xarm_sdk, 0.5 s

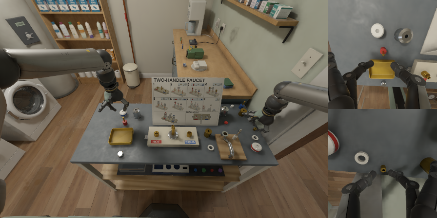R 586 -552 43, 8 -17 -98, 97 25 4, 26, tips 0 -23 145, 23 103 129, 0 21 147, -23 103 129. L 627 265 141, 1 0 -100, 0 -100 0, 38, tips 0 29 145, 23 -103 129, 0 -28 147, -23 -103 129. Base. Head 1 47. Camera 136 0 686, 67 1 -74, 2 -100 0
right.set_servo_cartesian([585.6, -552.2, 43.2, 177.7, 10.7, 104.2])
right.set_gripper_position(175)
right.move_thumb(0.0, -23.1, 145.1)
right.move_index(23.0, 102.5, 129.0)
right.move_middle(0.0, 20.6, 146.9)
right.move_ring(-23.0, 102.7, 129.0)
left.set_servo_cartesian([626.8, 264.9, 141.3, 179.9, -0.5, 0.1])
left.set_gripper_position(259)
left.move_thumb(0.0, 28.6, 144.8)
left.move_index(23.0, -102.8, 128.9)
left.move_middle(0.0, -27.6, 147.0)
left.move_ring(-23.0, -102.8, 128.9)
base.move(0.0, 0.0, 0.0)
head.move(1.0, 47.4)

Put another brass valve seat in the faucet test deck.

right.set_servo_cartesian([591.4, -557.4, 29.6, 177.8, 11.1, 104.3])
right.set_gripper_position(177)
right.move_thumb(0.0, -23.2, 145.4)
right.move_index(23.0, 102.7, 128.7)
right.move_middle(0.0, 20.9, 147.0)
right.move_ring(-23.0, 103.0, 129.4)
left.set_gripper_position(258)
left.move_thumb(0.0, 28.3, 145.6)
left.move_index(23.0, -102.6, 129.7)
left.move_middle(0.0, -27.7, 147.0)
left.move_ring(-23.0, -102.6, 129.7)
base.move(0.1, 0.1, 0.0)
